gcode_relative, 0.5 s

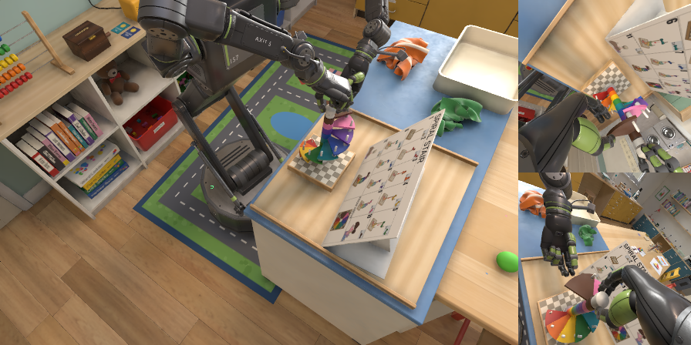R 421 31 1040, 0 0 -100, 66 75 0, 24, tips 14 27 124, 24 65 125, 7 66 125, -10 41 57, -22 41 51. L 386 128 986, 14 -99 0, 0 0 100, 29, tips 15 -25 125, 24 -69 126, 6 -69 125, -10 -40 66, -21 -39 60. Base. Camera 786 -518 1713, -43 33 -84, 67 74 -6

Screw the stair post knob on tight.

T1 G91 G1 X-0.6 Y-1.0 Z0.4 A0.0 B-0.3 C-47.3 S9.1
T1 M100 (thumb) 0.9 0.2 -0.9
T1 M100 (little) -0.6 1.6 -0.4
T2 G91 G1 X-0.5 Y0.8 Z0.1 A0.0 B0.0 C0.0 S29.1
